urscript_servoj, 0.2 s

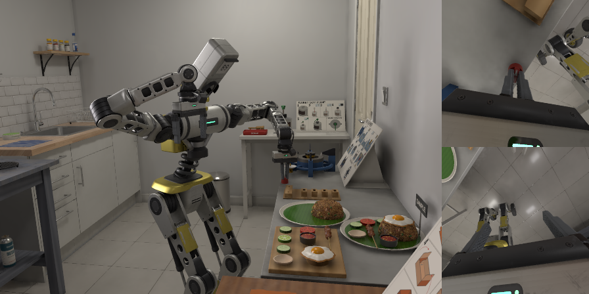R joints 142 69 -105 119 -57 111 -126, 300 -290 325, 0 0 -100, 0 -100 0, 110. L joints 49 92 -70 135 76 -74 -1, 271 339 36, 0 0 -100, -72 -70 0, 9. Torso joints 374. Base. Camera 1213 -1162 534, -65 73 -19, 75 66 -4
servoj([2.4795, 1.2121, -1.8253, 2.0820, -0.9872, 1.9306, -2.2038]) # right
rq_move(0) # right
servoj([0.8509, 1.6019, -1.2157, 2.3480, 1.3255, -1.2989, -0.0151]) # left
rq_move(235) # left
set_torso([0.374])
set_base([0.000, 0.000, 0.0000])

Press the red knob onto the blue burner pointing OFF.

servoj([2.4799, 1.2126, -1.8251, 2.0828, -0.9869, 1.9307, -2.2033]) # right
servoj([0.8818, 1.6540, -1.1752, 2.3656, 1.3984, -1.3292, -0.1551]) # left
rq_move(255) # left
